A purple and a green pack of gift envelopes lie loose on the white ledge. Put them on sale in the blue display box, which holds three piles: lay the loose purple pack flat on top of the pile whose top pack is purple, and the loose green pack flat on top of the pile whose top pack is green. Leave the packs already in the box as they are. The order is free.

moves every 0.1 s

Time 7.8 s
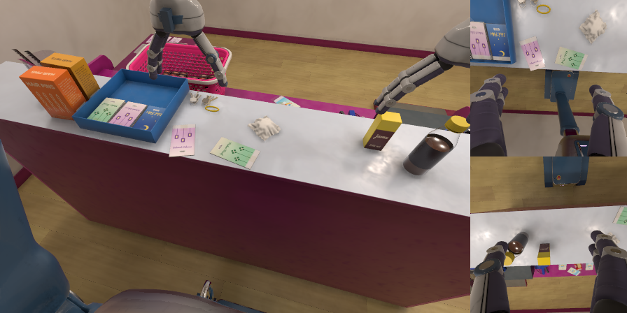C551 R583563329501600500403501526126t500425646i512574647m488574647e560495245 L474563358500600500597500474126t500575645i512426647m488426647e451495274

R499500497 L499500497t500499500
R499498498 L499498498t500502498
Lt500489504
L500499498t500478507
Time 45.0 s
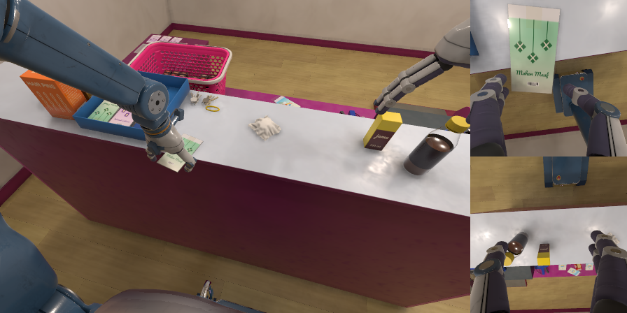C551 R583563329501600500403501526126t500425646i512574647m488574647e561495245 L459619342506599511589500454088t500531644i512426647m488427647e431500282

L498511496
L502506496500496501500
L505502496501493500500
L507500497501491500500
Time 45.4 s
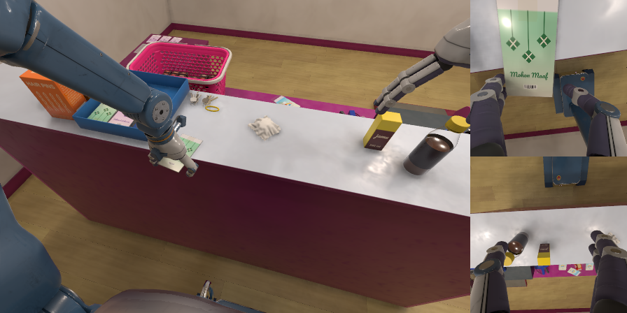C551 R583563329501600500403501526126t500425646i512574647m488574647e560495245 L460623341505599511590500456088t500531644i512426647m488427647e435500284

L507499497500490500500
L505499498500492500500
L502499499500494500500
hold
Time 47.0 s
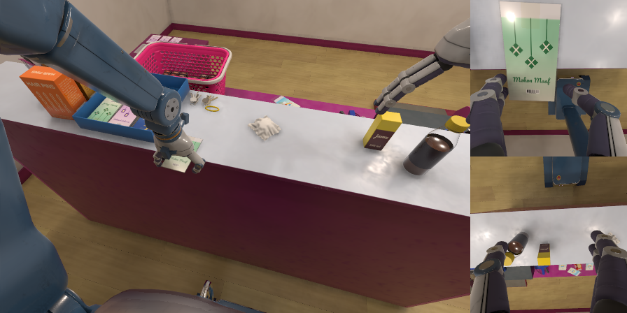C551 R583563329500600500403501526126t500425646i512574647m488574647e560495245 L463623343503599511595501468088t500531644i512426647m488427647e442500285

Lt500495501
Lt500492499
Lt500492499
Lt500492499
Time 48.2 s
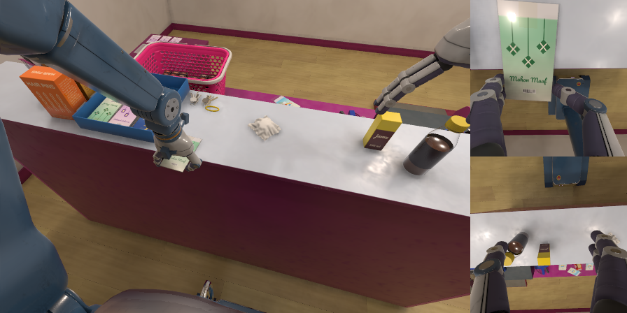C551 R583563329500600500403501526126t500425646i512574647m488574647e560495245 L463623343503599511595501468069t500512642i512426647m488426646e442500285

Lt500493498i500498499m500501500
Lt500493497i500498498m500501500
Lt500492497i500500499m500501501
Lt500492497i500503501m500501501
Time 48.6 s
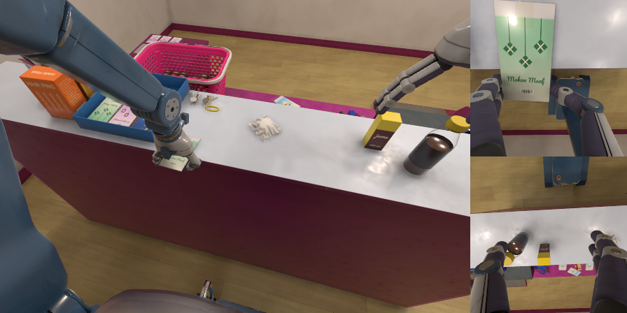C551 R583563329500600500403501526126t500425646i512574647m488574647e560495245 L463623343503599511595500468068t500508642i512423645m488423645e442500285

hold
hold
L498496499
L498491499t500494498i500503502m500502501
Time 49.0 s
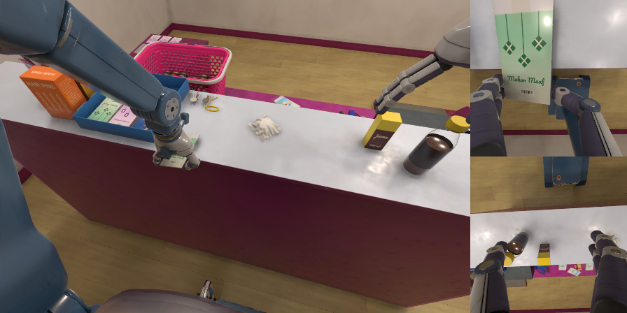C551 R583563329500600500403501526126t500425646i512574647m488574647e560495245 L463623343503599511595500468061t500502639i512425646m488424646e442500284

L499481502t500495499
L500471507t500495499
L501464513t500496499
L500462518
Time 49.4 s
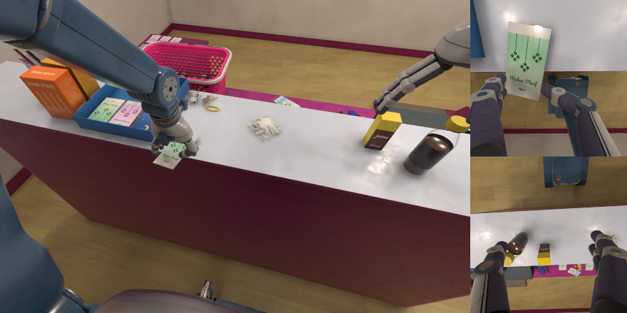C551 R583563329501600500403501526126t500425646i512574647m488574647e560495245 L464612347503599512595501468055t500497638i512426647m488424646e441497279

L490467521499499500500
L477477522498499500500
L462486523497498501500
L451494523497498502500
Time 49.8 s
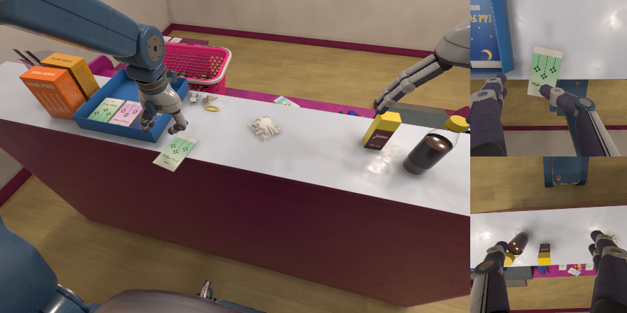C551 R582563329500600500403500526126t500425646i512574647m488574647e560495245 L456601357503600509595500470053t500496638i512426647m488424646e430499281

L446497522497498502500
L446498521496498502500
L447498521496497502500
L447498521496497503500
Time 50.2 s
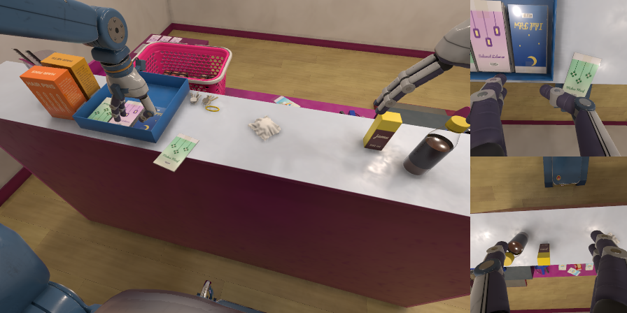C551 R583563329500600500403500526126t500425646i512574647m488574647e560495245 L435601367502600503596499472053t500495638i512426647m488424646e414509288

L446498521497498503500
L447498520497498503500
L448498518496498502500
L452498517496498502500
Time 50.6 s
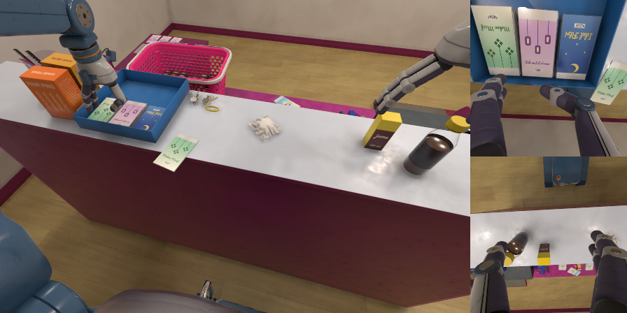C551 R583563329500600500403500526126t500425646i512574647m488574647e560495245 L415600376500600498597499475053t500495638i512426647m488424646e408519295

L465498512498498502500
L477498506499499502500
L488499501
L494499497
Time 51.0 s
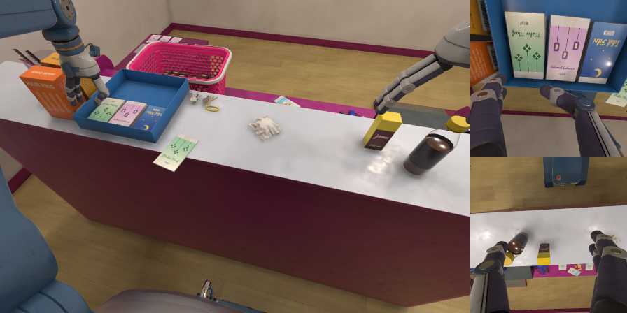C551 R583563329500600500403501526126t500425646i512574647m488574647e560495245 L402600382499600495597500476053t500495638i512426647m488424646e408525300

hold
hold
hold
hold
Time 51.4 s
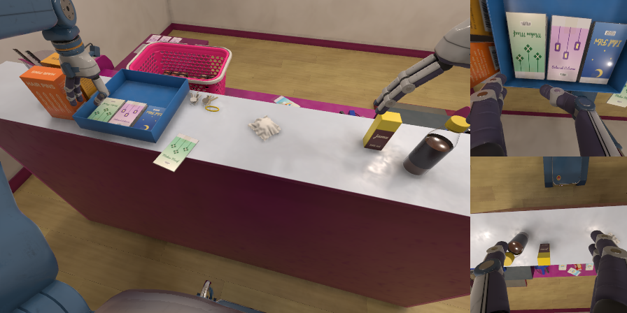C551 R583563329501600500403501526126t500425646i512574647m488574647e560495245 L402600382499600495597500476053t500495638i512426647m488424646e408525301

hold
hold
hold
L499499495
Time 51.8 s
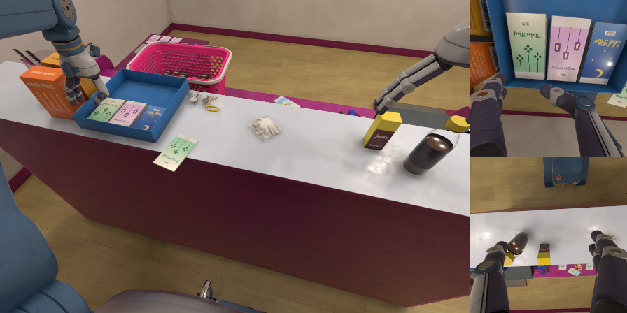C551 R583563329500600500403501526126t500425646i512574647m488574647e560495245 L402600382498600495597500476053t500495638i512426647m488424646e408525301

hold
L499499495
hold
hold
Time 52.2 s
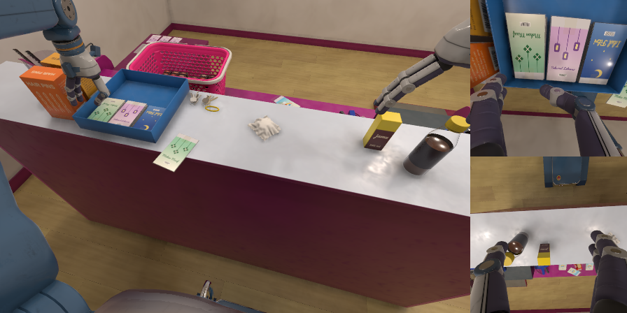C551 R583563329500600500403501526126t500425646i512574647m488574647e560495245 L402600382498600495597500476053t500495638i512426647m488424646e409525301

Lt500508505m500502501
Lt500508504
hold
Lt500506501m500501500
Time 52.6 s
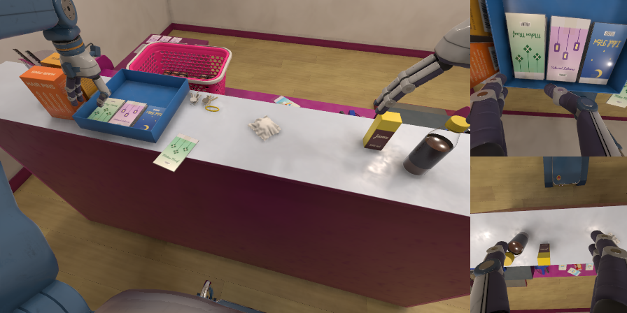C551 R583563329501600500403501526126t500425646i512574647m488574647e560495245 L402600382498600495597500476059t500502642i512426647m488426647e409525301

Lt500506502
Lt500506502
Lt500506502
Lt500505501
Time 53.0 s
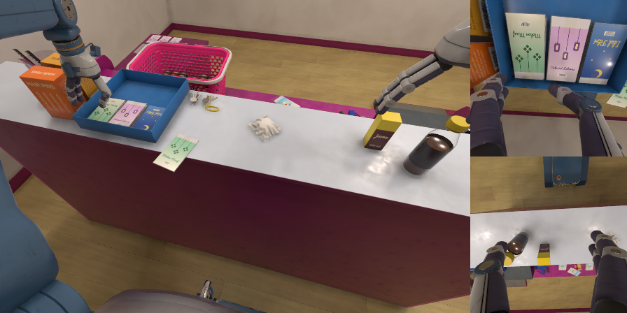C551 R583563329500600500403501526126t500425646i512574647m488574647e560495245 L402600382498600495597500476065t500509644i512426647m488426647e409525301

Lt500505501
Lt500505500
Lt500505500
Lt500505500
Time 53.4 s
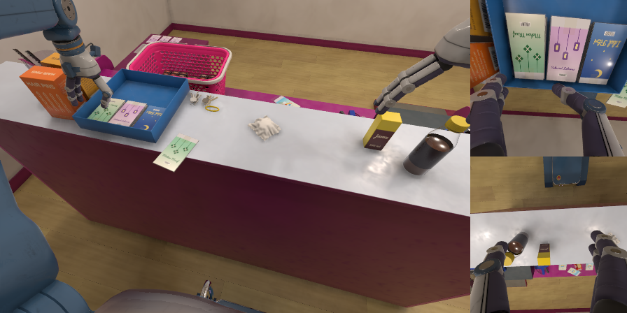C551 R583563329500600500403501526126t500425646i512574647m488574647e560495245 L402600382498600495597500476071t500515644i512426647m488426647e409525301

L499499494t500505500
L504499491501500500500t500505500
L511499485501501500500t500506500
L522500476502503499500t500506500
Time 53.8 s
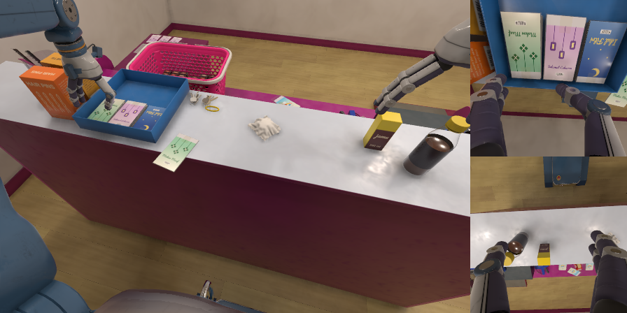C551 R583563329501600500403501526126t500425646i512574647m488574647e560495245 L405600380498600496597500475077t500521644i512426647m488426647e408522298

L531501469503504498500t500506500
L536501464504505498500t500506500
L540501462504506497500t500505500
L540501462503506497500
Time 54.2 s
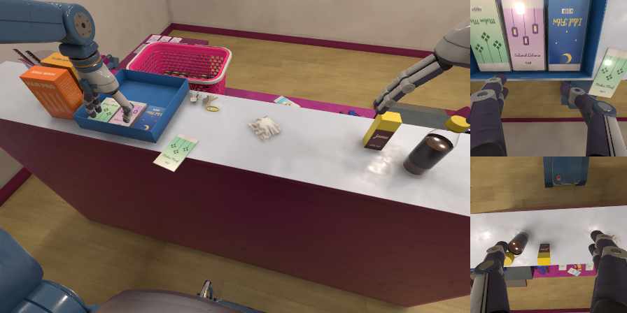C551 R583563329501600500403501526126t500425646i512574647m488574647e560495245 L421601368501600502594500467084t500528644i512426647m488426647e403514287

L540502462503505497500
L541503461504505497500
L540503462504506497500
L538506466502505497500
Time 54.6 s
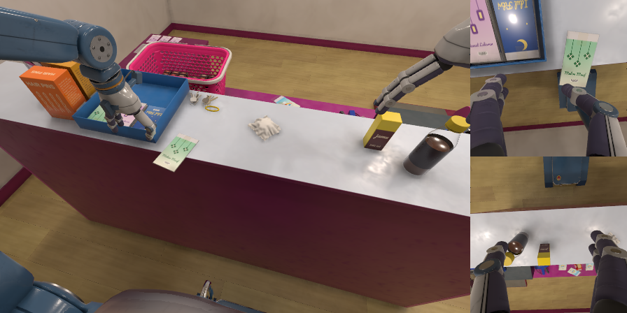C551 R583563329501600500403501526126t500425646i512574647m488574647e560495245 L439602353505600508591499459086t500529644i512426647m488426647e405507277

L535511471501503498500t500499500
L531518478501502498500
L527522484
L519518490
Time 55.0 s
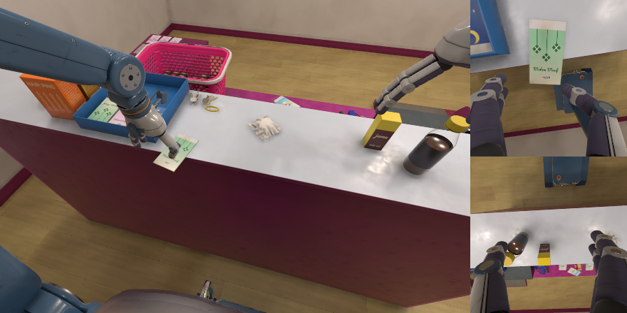C551 R582563329501600500403501526126t500425646i512574647m488574647e560495245 L453609344507599510590498456085t500528644i512426647m488426647e418500277

L511512494
L504506496
L500501497
hold
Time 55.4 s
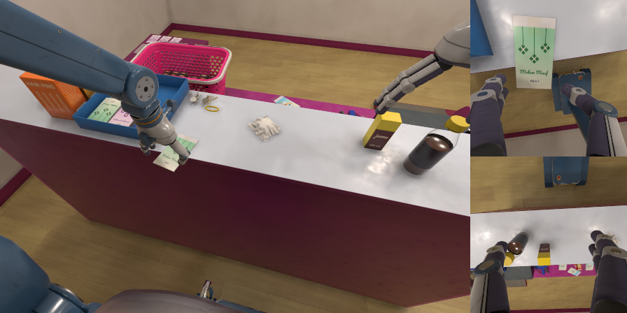C551 R582563329501600500403501526126t500425646i512574647m488574647e560495245 L457613343507599510590498456085t500528644i512426647m488426647e425499278

hold
hold
hold
hold
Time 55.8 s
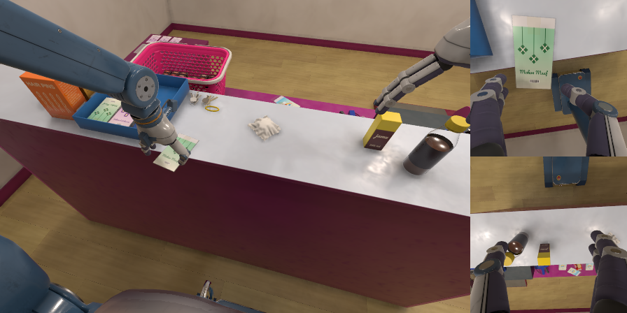C551 R583563329500600500403501526126t500425646i512574647m488574647e560495245 L457612343508599509590497456085t500528644i512426647m488426647e425499278

hold
hold
L496499498
hold
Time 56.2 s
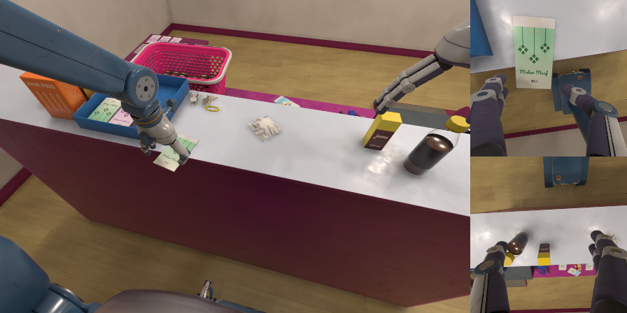C551 R583563329500600500403501526126t500425646i512574647m488574647e560495245 L457612343508599509590497456085t500528644i512426647m488426647e424499278

hold
hold
L497503497
L496507497
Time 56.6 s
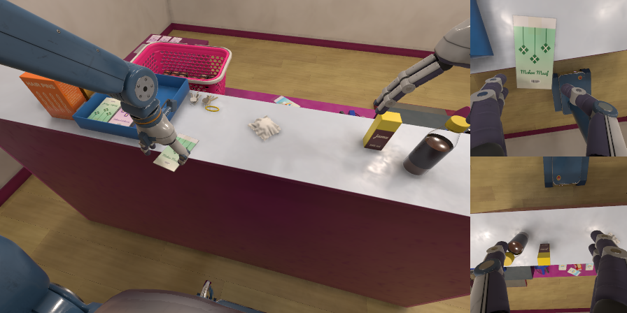C551 R583563329500600500403501526126t500425646i512574647m488574647e560495245 L457613343508599510590497456085t500528644i512426647m488426647e424499279

L496513497
L495517498
L496517498
L497514497
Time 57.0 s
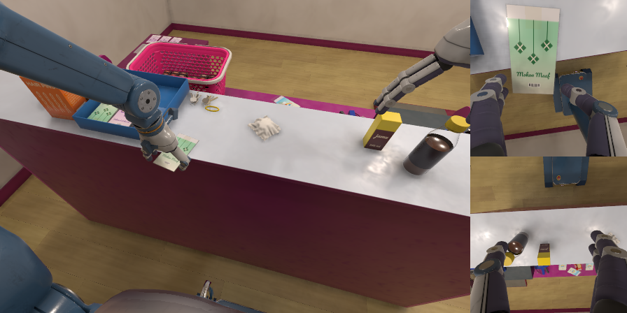C551 R583563329501600500403501526126t500425646i512574647m488574647e560495245 L456620343508599509590497456085t500528644i512426647m488426647e424502283

L500509496500498501500
L503505496501496501500
L506502496501492500500
L508500497500488500500
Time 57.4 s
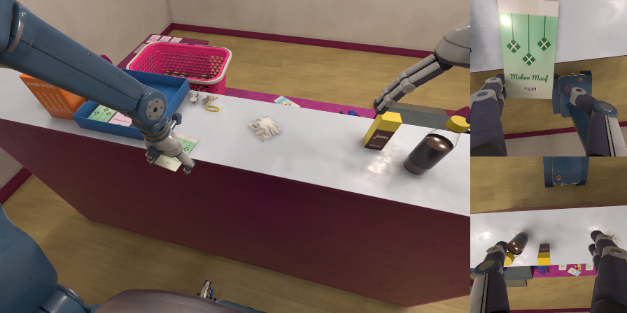C551 R583563329501600500403501526126t500425646i512574647m488574647e560495245 L459623343507599510592498461085t500528644i512426647m488426647e430502285

L509499498500486500500
L509499499500487500500
L506499498500490499500
L503498499500494499500
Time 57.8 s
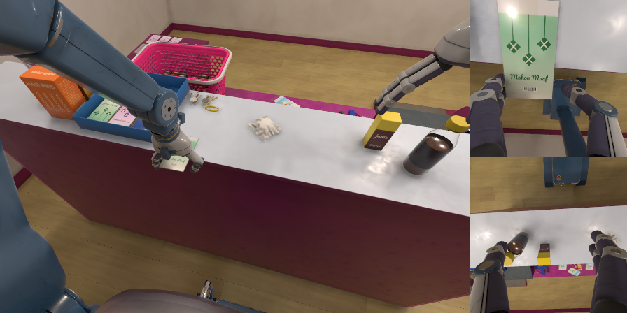C551 R582563329500600500403501526126t500425646i512574647m488574647e560495245 L463623343505599511598498478085t500528644i512426647m488426647e440500284

L499499500500497500500
L496499501
L496499503
L497499505
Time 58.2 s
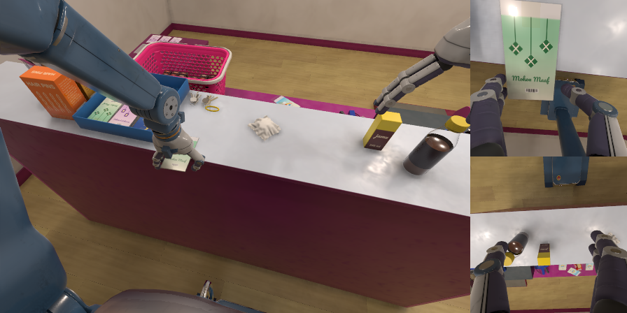C551 R583563329501600500403501526126t500425646i512574647m488574647e560495245 L463623344504599511598498481085t500528644i512426647m488426647e440500285

L498499505
L498499503
L498499501
hold
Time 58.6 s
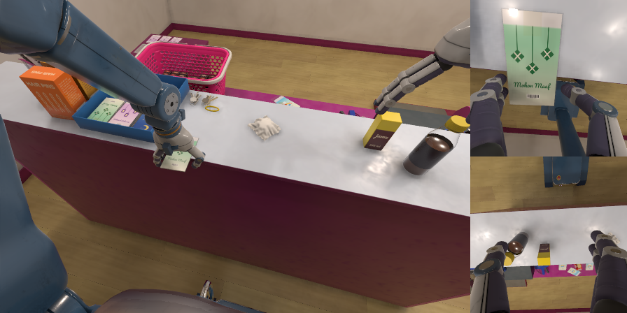C551 R583563329500600500403501526126t500425646i512574647m488574647e560495245 L463623346504599511598498481085t500528644i512426647m488426647e440501286

hold
hold
hold
hold
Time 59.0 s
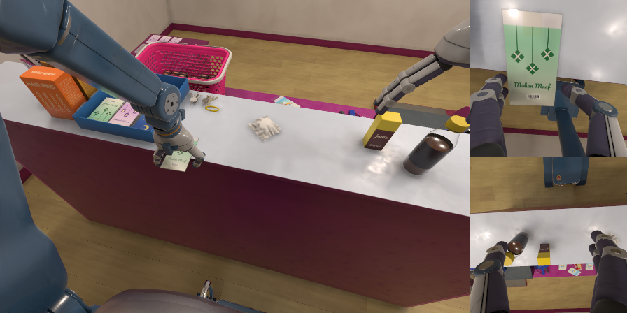C551 R583563329500600500403501526126t500425646i512574647m488574647e560495245 L463623346504599511598498481085t500528644i512426647m488426647e440501286

hold
Lt500497502
Lt500493499
Lt500492499
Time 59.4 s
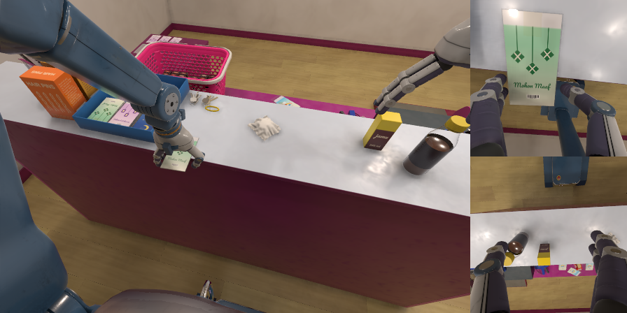C551 R583563329500600500403501526126t500425646i512574647m488574647e560495245 L463623346504599511598498481082t500526645i512426647m488426647e440501286

Lt500492498
Lt500492498
Lt500493498
Lt500493499
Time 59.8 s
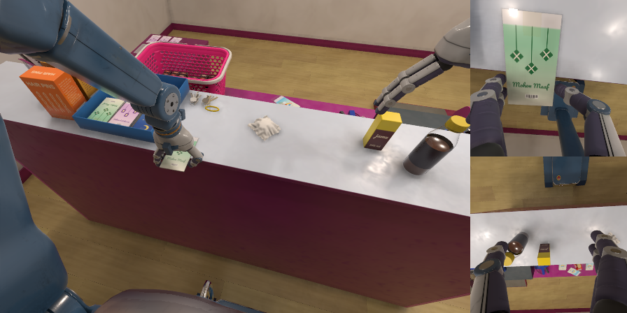C551 R583563329500600500403501526126t500425646i512574647m488574647e560495245 L463623346504599511598498481073t500516643i512426647m488426647e440501286

Lt500494499
Lt500495499
Lt500494499
Lt500494499i500499499
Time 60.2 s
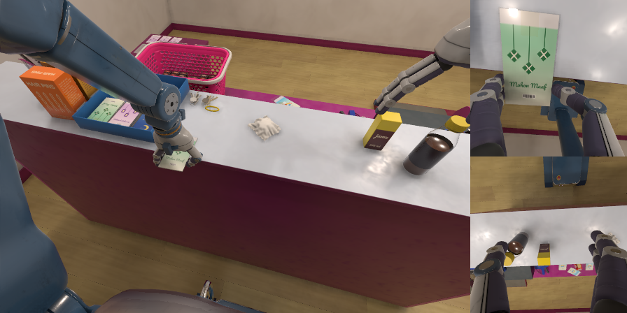C551 R583563329500600500403501526126t500425646i512574647m488574647e560495245 L463623346504599511598498481069t500512642i512426647m488425646e440501286

Lt500494498i500498498m500502501
Lt500493498i500498499m500503502
Lt500492497i500500499
Li500503501m500505502
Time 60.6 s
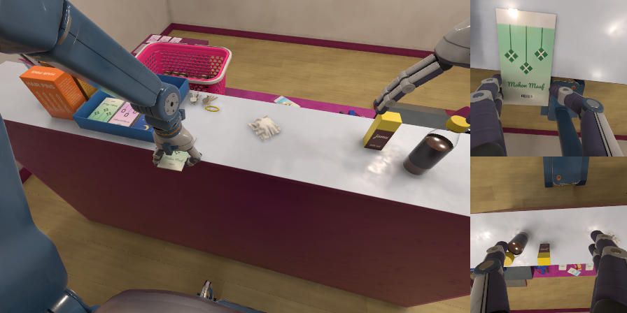C551 R583563329500600500403501526126t500425646i512574647m488574647e560495245 L463623346504599511598498481069t500508642i512423645m488422645e440501286

hold
hold
L498497499
L498495499
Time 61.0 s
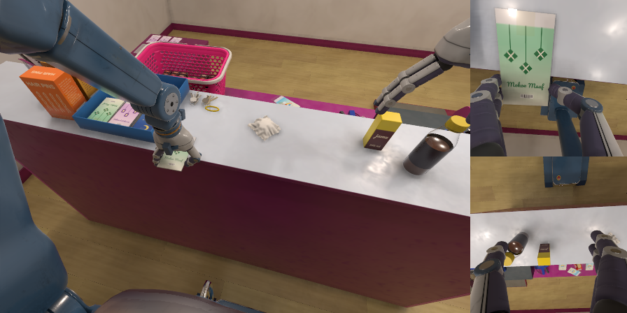C551 R583563329500600500403501526126t500425646i512574647m488574647e560495245 L463622346504599511598498481068t500508642i512423645m488422645e440501286

L498491499t500493497i500502502
L499488500
L500485503t500492497
L501484507i500506503
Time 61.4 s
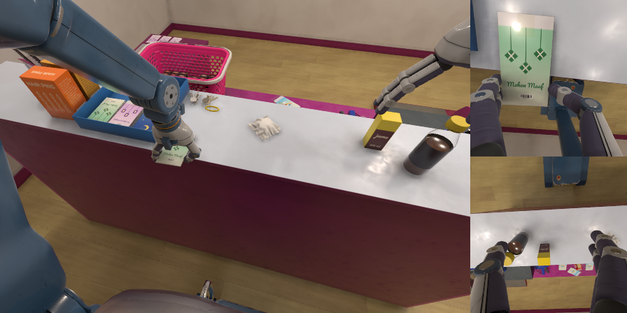C551 R583563329501600500403501526126t500425646i512574647m488574647e560495245 L464618347504599511598498481068t500507642i512422645m488422645e440500284

L501484511i500507503
L502484513i500506503
L502488510
L501492506
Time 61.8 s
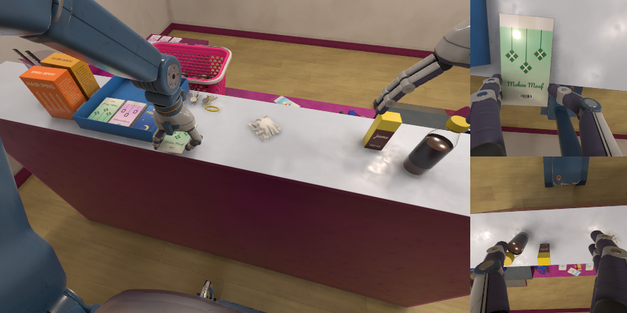C551 R583563329501600500403501526126t500425646i512574647m488574647e560495245 L465612352504599511598498481068t500507642i512422646m488421645e442499283

L499496502
hold
hold
L499499498
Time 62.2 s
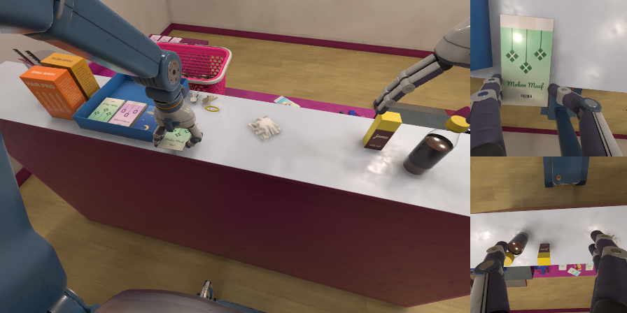C551 R583563329501600500403501525126t500425646i512574647m488574647e560495245 L465611353504599511598498481068t500507642i512422646m488421645e442499283

hold
hold
hold
L498493500
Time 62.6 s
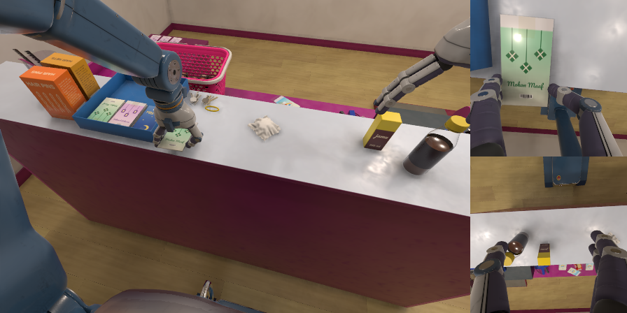C551 R582563329500600500403501525126t500425646i512574647m488574647e560495245 L465611353504599511598498481068t500507642i512422646m488421645e442499283

L498487502
L497479505
L493475509
L482478513
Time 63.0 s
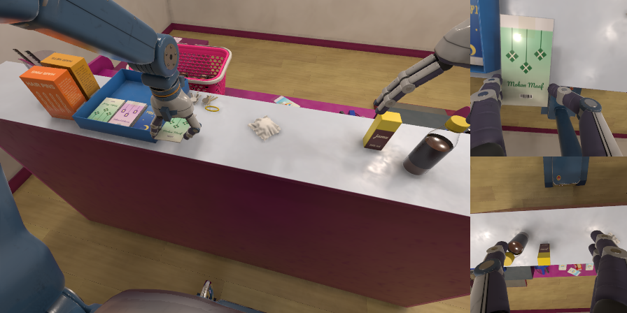C551 R582563329500600500403500526126t500425646i512574647m488574647e560495245 L464604356504599511598498481068t500507642i512422646m488421645e440498281

L471484516
L459492518
L452497519499501501500
L449499519
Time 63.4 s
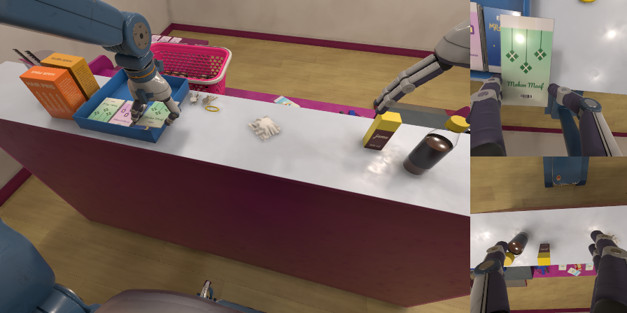C551 R582563329500600500403500525126t500425646i512574647m488574647e560495245 L452600363505599511598497480068t500507642i512422646m488421645e424503285

L450499518499501502500
L450499517
L449499518499500502500
L448499518
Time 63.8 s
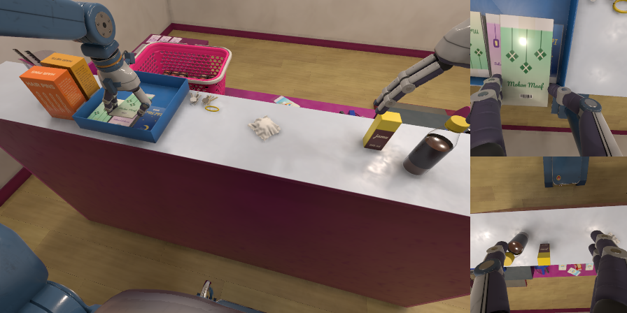C551 R582563329500600500403500525126t500425646i512574647m488574647e560495245 L429600373504600509598498478068t500507642i512422646m488421645e410511289

L449500517499500501500
L451500516499501501500
L456499514499501502500
L467498510
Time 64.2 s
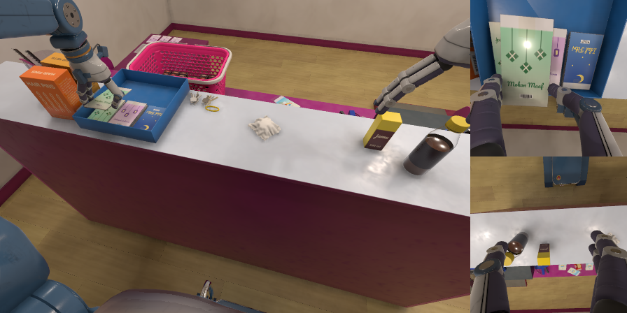C551 R583563329501600500403501525126t500425646i512574647m488574647e560495245 L410600382504600507597497477068t500507642i512422646m488422645e405520294

L479498505
L489499500
L495499497
hold
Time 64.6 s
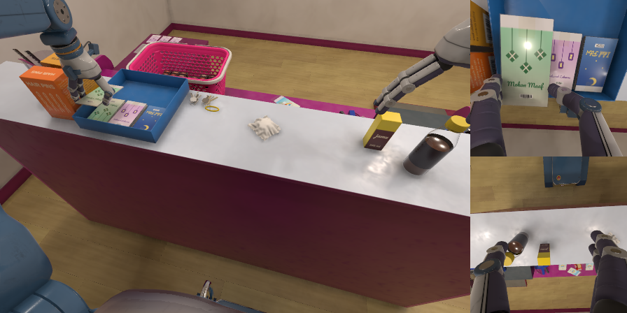C551 R582563329500600500403500525126t500425646i512574647m488574647e560495245 L404600385503600507597498477068t500507642i512422646m488422645e404523296

hold
hold
hold
hold
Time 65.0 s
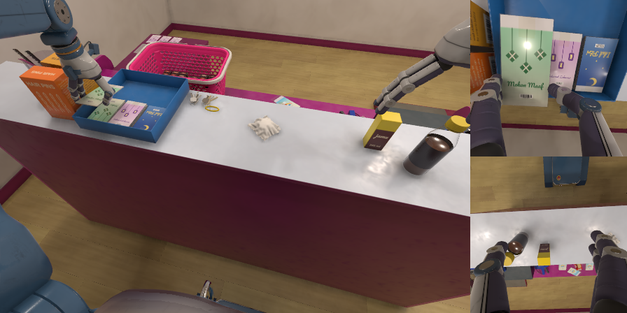C551 R582563329500600500403501525126t500425646i512574647m488574647e560495245 L404600385503600507597499477068t500507642i512422646m488422645e404523296

hold
hold
L499499495
hold
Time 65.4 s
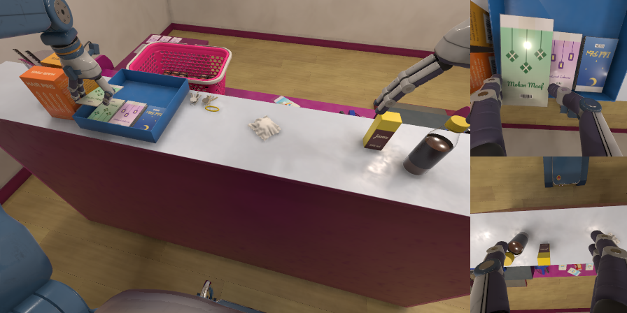C551 R583563329501600500403501525126t500425646i512574647m488574647e560495245 L404600385503600507597499477068t500507642i512422646m488422645e405523296

hold
hold
L497501495
L495504495
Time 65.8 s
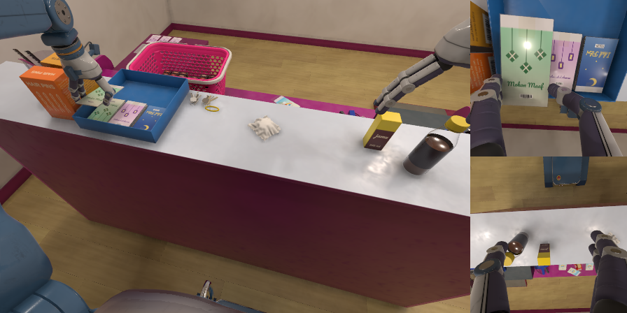C551 R582563329500600500403501525126t500425646i512574647m488574647e560495245 L404600385503600507597499477068t500507642i512422646m488422645e405523297

L494511495500499499500
L494516496501499499500
L494519496
L495518496
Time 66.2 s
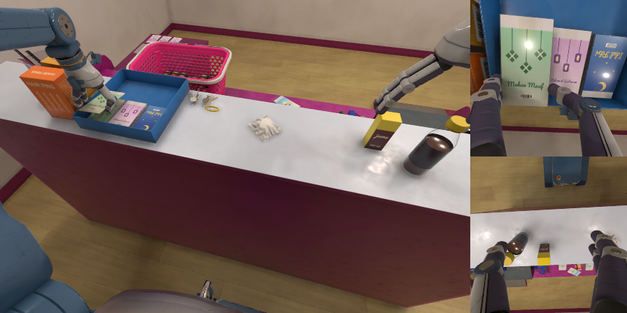C551 R583563329501600500403501525126t500425646i512574647m488574647e560495245 L403608385504600508597498477068t500507642i512422646m488422645e403525297

L495516495
L495512495
L495506496
L496502496
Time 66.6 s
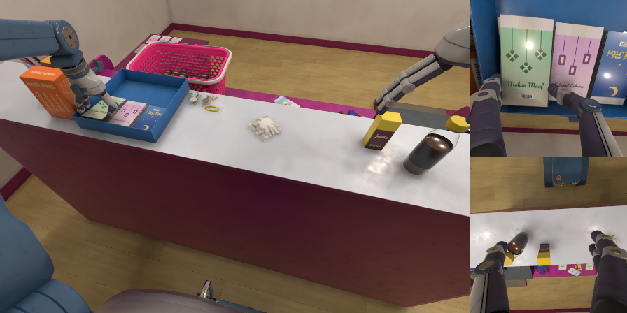C551 R583563329500600500403501525126t500425646i512574647m488574647e560495245 L401613385504600508597498477068t500507642i512422646m488422645e402528299

L497500495
hold
hold
Lt500508503i500498498m500501500
Lt500505500
